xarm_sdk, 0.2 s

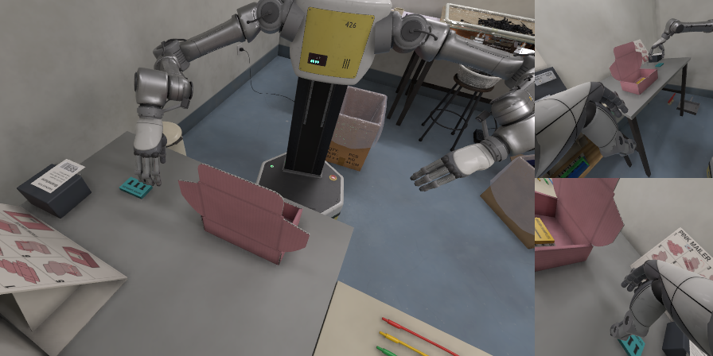R 665 -428 907, 5 -2 -100, 98 19 5, 74, tips 11 6 134, 24 97 135, 7 96 135, -11 97 131. L 549 302 961, -13 -40 -91, -69 69 -21, 54, tips 13 -16 134, 25 -86 136, 6 -86 135, -11 -86 131. Base. Camera 1141 -51 1484, -67 -9 -74, -20 98 6
right.set_servo_cartesian([664.6, -427.9, 906.6, 177.1, 1.6, 100.9])
right.set_gripper_position(610)
right.move_thumb(11.3, 5.9, 133.9)
right.move_index(24.5, 96.5, 135.4)
right.move_middle(6.8, 96.4, 135.2)
right.move_ring(-10.9, 97.2, 131.0)
left.set_servo_cartesian([549.3, 301.8, 961.5, -167.0, -21.4, -139.6])
left.set_gripper_position(440)
left.move_thumb(12.9, -15.8, 134.0)
left.move_index(24.6, -85.8, 135.6)
left.move_middle(6.4, -85.6, 135.2)
left.move_ring(-11.4, -86.0, 131.5)
base.move(0.0, 0.0, 0.0)

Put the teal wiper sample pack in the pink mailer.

right.set_servo_cartesian([666.6, -468.7, 898.7, 177.9, 1.0, 91.9])
right.set_gripper_position(612)
right.move_thumb(11.4, 5.5, 133.8)
right.move_index(24.5, 96.7, 135.4)
right.move_middle(6.9, 96.2, 135.2)
right.move_ring(-10.9, 97.1, 131.0)
left.set_servo_cartesian([549.3, 302.1, 961.4, -167.0, -21.4, -139.6])
left.set_gripper_position(444)
left.move_thumb(13.3, -15.7, 134.1)
left.move_index(24.6, -85.6, 135.6)
left.move_ring(-11.4, -86.7, 131.4)
base.move(0.1, 0.0, 0.0)
